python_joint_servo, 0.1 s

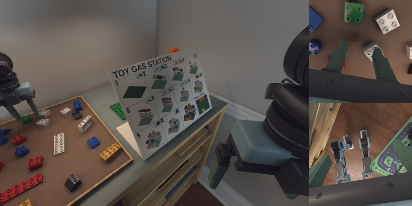R joints 139 39 -79 129 -64 98 -86, 340 -135 178, 0 0 -100, 0 -100 0, 110. L joints 142 60 -120 63 -76 86 41, 559 559 64, -1 1 -100, 67 -75 -1, 45. Torso joints 365. Base. Head 7 36. Camera 216 11 422, 80 10 -59, 13 -99 0
right.servo_j([2.423, 0.680, -1.375, 2.259, -1.115, 1.708, -1.506])
right.gripper.move(0.110)
left.servo_j([2.470, 1.042, -2.097, 1.092, -1.319, 1.495, 0.720])
left.gripper.move(0.045)
torso.move(0.365)
base.move(0.000, 0.000, 0.000)
head.move(0.127, 0.632)

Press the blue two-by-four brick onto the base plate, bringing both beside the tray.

right.servo_j([2.424, 0.679, -1.375, 2.260, -1.114, 1.708, -1.503])
left.servo_j([2.471, 1.045, -2.097, 1.095, -1.320, 1.495, 0.720])
base.move(0.042, -0.029, -0.014)
